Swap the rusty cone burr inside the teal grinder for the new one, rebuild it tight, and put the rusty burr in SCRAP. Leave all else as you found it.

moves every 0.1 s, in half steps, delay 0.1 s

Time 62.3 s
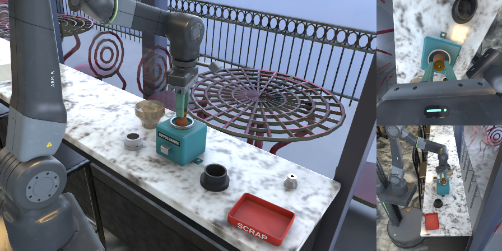C529 R502609461500600500476500403026e436509412

R501498498500386500500
R500498500500386500500
R500498500502386501500
R500498500502386501500
R500498500500386500500
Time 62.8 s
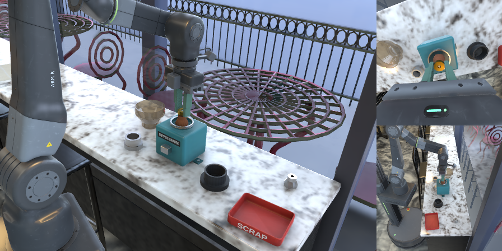C529 R502609461500600500572500431026e436509412

R500498500500388500500
R500498500500388500500
R500498500500386500500
R500498500500386500500
R500498500500386500500
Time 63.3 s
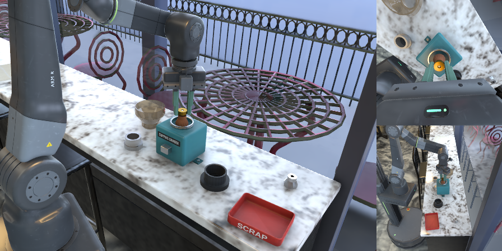C529 R502609461500600500596500528026e435509412

R500498500500386500500
R500498500500388500500
R500498500500388500500
R500498500500386500500
R500498500500386500500
